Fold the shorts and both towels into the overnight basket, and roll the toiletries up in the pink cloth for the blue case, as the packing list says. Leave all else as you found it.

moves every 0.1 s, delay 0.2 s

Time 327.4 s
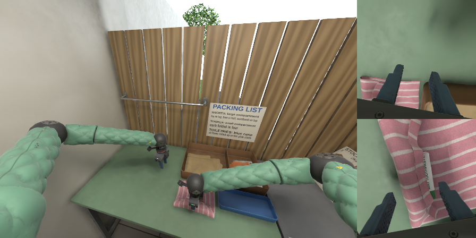C527 R526688353505598517524482595066e640588324 L477670402507600497538500592040e366570354

hold
L501498498
hold
hold
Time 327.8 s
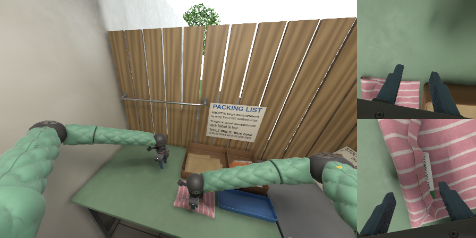C527 R526688353505598517524483595066e640588324 L477670402507600497538500592040e366570354

hold
R500503496501500500500
R500506493502500500500
R500509491503500500500
R500510491504499499500
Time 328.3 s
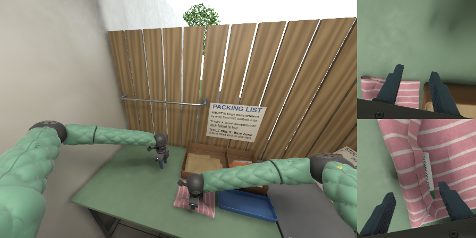C527 R526688353505598517524482595066e640588324 L477670402507600497538500592040e366570354

R499510491504499499500
R499507493503500500500
R500504495
hold
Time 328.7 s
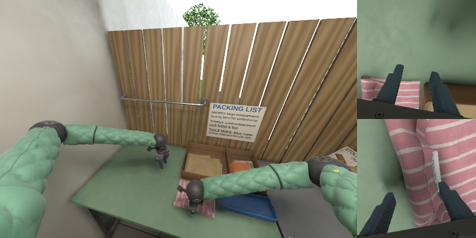C527 R526693349506597522523477595066e639592323 L477670402507600497538500592040e366570354

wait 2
R500500499
R500501499
R501501499
R501501498
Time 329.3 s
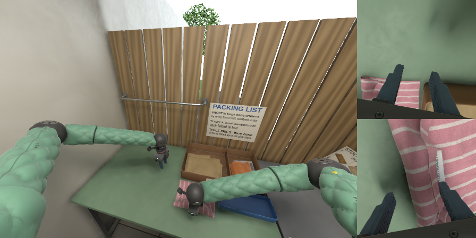C527 R526694349505597523524476594066e639594323 L477670402507600497538500592040e366570354

R501502498
R500502499500500499500
R500501499
R500501499
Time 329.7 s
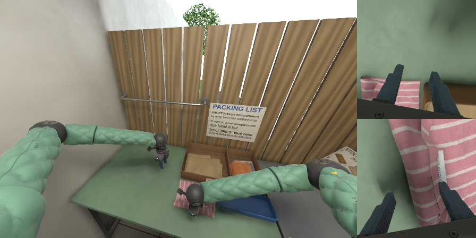C527 R526695348505597523524476594066e639594323 L477670402507600497538500592040e366570354

R501502499
R501502499
hold
R500500499
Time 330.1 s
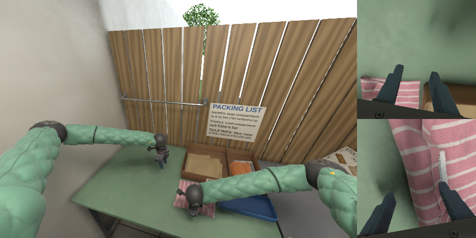C527 R526697349506597523523476594066e638595323 L477670402507600497538500592040e366570354

R500500499
hold
hold
hold
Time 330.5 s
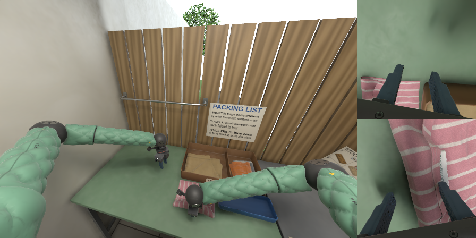C527 R526697349506597523524476594066e638596323 L477670402507600497538500592040e366570354

hold
R501499498
R500500498499500500500
R500501498
R500501499499500501500
R501501499498500501500
R501501499498500501500
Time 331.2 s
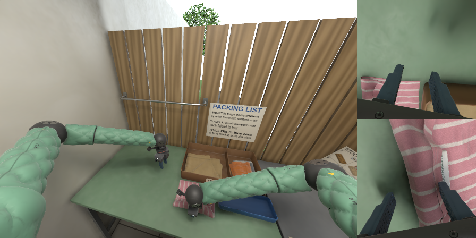C527 R526698348506597522524477594066e638596323 L477670402507600497538500592040e366570354

R500501498498500501500
R500501498
R501501499499500500500
R501502499498500501500
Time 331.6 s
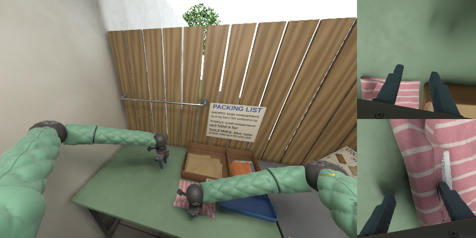C527 R526699348505598519524480595066e638596322 L477670402507600497538500592040e366570354

R500501498498500501500
R501501498
R501501498499500500500
hold
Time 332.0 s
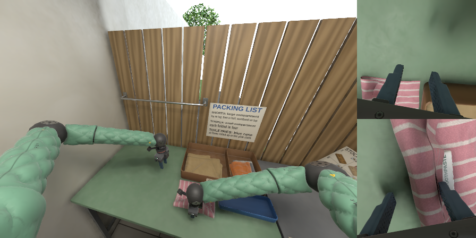C527 R526700348504598517524483595066e638597322 L477670402507600497538500592040e366570354

R500499499
hold
hold
hold
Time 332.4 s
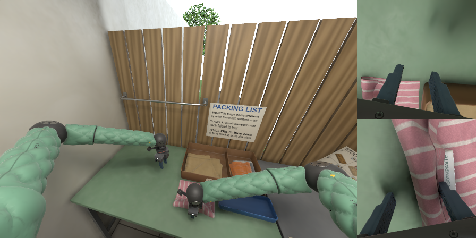C527 R526700348504599516524484596066e638597322 L477670402507600497538500592040e366570354

hold
R501498499
R501497499
R501496500
R501496501499500500500
R501496502e498496503
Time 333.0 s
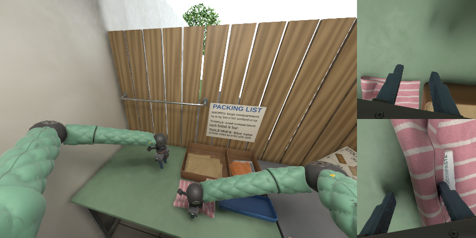C527 R526700348504599516524484596066e638597322 L477670402507600497538500592040e366570354

R501497503e498496503
R502498504e498498502
R502499504e499500501
R502499504e499500501
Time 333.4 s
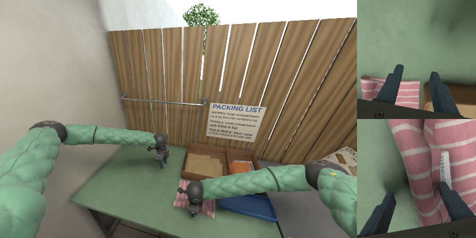C527 R526699349504599515524485596066e638595323 L477670402507600497538500592040e366570354

R502500503e498501501
R501501503e498501501
R501500503
R502499504
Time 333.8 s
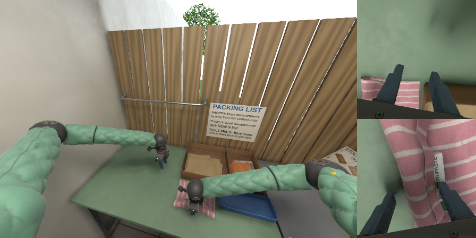C527 R527699352504599515524485596066e638595323 L477670402507600497538500592040e366570354

R502499504
R501499503
R501498502
hold
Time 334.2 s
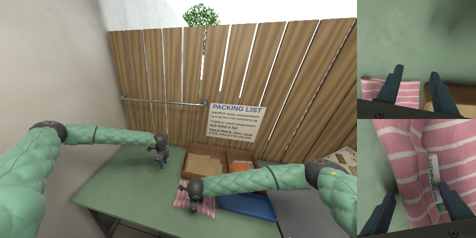C527 R527700354504599515524485596066e638595323 L477670402507600497538500592040e366570354

hold
R501499499
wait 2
R501499499500500501510
R501499501499500501500
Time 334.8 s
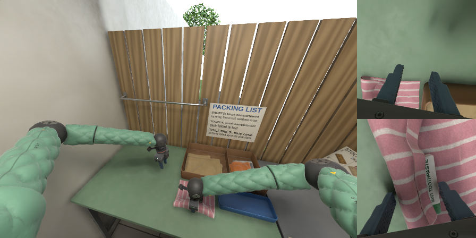C527 R527700355504599515524485596066e638595323 L477670402507600497538500592040e366570354

R501500502497500501500
R501501501495500502500
R501503500495500502500
R500504499495500501500
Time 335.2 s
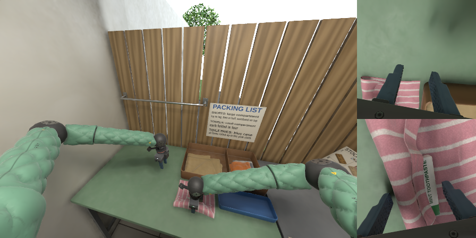C527 R528700355503599512524488596076e638595323 L477670402507600497538500592040e366570354

R500504498496500501500
hold
hold
R501499499500500500497
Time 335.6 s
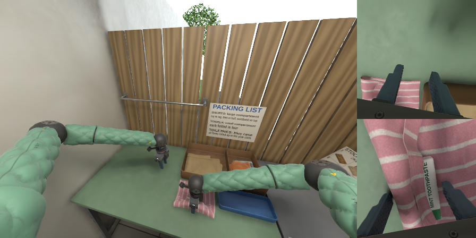C527 R528702355501600505525495597076e638596322 L477670402507600497538500592040e366570354

hold
R500499498
R500499497500500500497
hold
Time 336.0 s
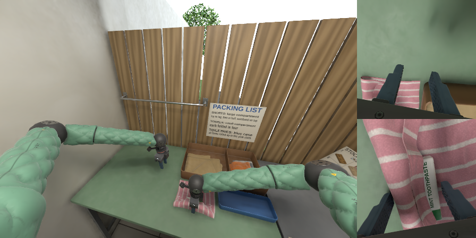C527 R528702355501600505525495597073e638596322 L477670402507600497538500592040e366570354

R501499497500500500497
R500498497
R500498497501499499497
R500499497
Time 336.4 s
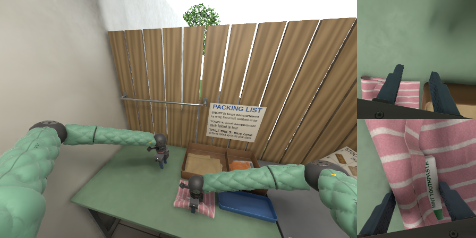C527 R528703355501600505525495597067e639596322 L477670402507600497538500592040e366570354

R500499497500500500497
hold
R500499498500500500497
R500499497
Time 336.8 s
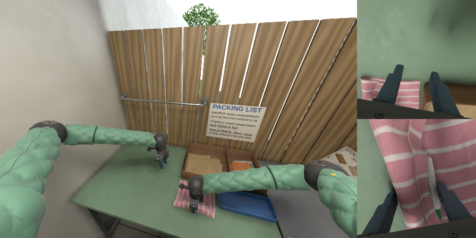C527 R527702354501600505524495597061e638596322 L477670402507600497538500592040e366570354

R500499497500500500497
hold
R501499498500500500497
hold
